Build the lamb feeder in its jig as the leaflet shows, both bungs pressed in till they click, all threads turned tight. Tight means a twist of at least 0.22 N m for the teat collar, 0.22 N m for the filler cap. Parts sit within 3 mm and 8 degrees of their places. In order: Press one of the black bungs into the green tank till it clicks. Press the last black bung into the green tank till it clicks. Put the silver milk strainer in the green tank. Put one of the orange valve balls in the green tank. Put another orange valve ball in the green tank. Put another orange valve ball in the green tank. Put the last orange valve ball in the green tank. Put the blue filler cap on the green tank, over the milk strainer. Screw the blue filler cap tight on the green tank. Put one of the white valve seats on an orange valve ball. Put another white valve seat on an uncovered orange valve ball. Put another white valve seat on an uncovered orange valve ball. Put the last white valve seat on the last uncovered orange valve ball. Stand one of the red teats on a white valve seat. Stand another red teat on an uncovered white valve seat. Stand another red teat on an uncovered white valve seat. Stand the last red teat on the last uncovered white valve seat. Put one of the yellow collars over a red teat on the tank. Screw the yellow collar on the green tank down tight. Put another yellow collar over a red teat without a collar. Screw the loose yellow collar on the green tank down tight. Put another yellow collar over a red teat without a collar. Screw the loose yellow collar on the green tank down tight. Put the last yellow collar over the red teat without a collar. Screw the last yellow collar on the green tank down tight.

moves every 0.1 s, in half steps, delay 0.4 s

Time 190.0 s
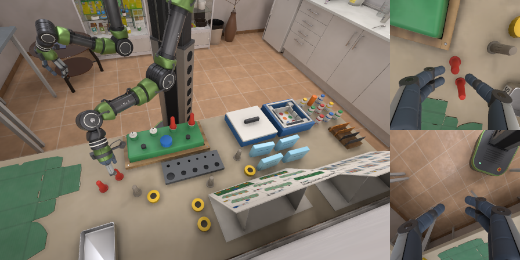C551 R324650465500600500599500485037t500472646i512527647m488526647e402631512 L421678342500600500545500411037t500528646i512473647m488474647e469621424

L502552502
L502540502
L502530502t500495500i500505500m500504500
L500518502i500506500m500505500
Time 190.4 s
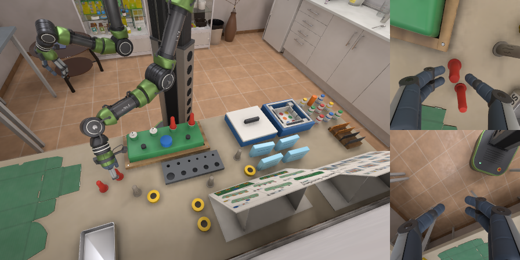C551 R324650465500600500599500485037t500472646i512527647m488526647e402631512 L421689341500600500546500411037t500528646i512473647m488474647e468620422

L502510502t500495500i500506500m500505500
Lt500495500i500506500m500505500
Lt500495500i500506500m500505500
Lt500495500i500506500m500505500
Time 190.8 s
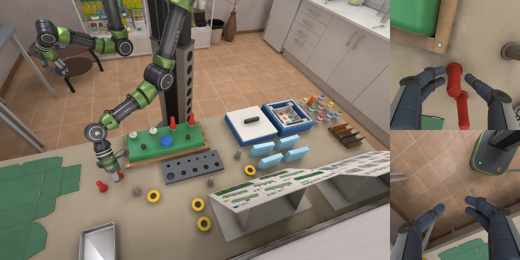C551 R324650465500600500599500485037t500472646i512527647m488526647e402631512 L421695341500600500546500411031t500524646i512477647m488476647e468619421

Lt500495500i500506500m500505500
Lt500500499i500501499m500505500
Lm500505500
Lt500496498i500505498m500501499
